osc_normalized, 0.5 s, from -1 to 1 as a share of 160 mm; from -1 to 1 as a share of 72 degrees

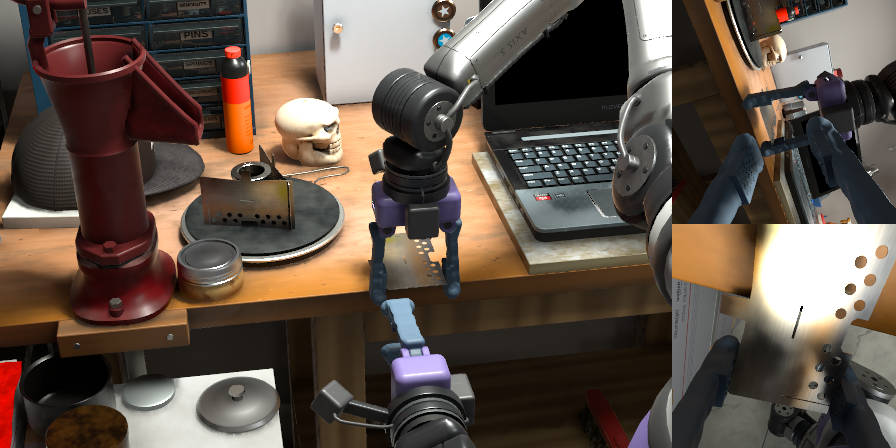R 256 -429 28, 0 -1 -100, -100 0 0, 64. L 300 -281 73, 0 -100 0, 0 0 100, 35. Camera 450 561 701, -10 -86 -51, -99 13 -3

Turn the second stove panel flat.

[0.223, 0.435, 0.162, 0.000, 0.000, 0.000, -0.08, 0.000, -0.117, -0.049, 0.000, 0.000, 0.000, 0.30]
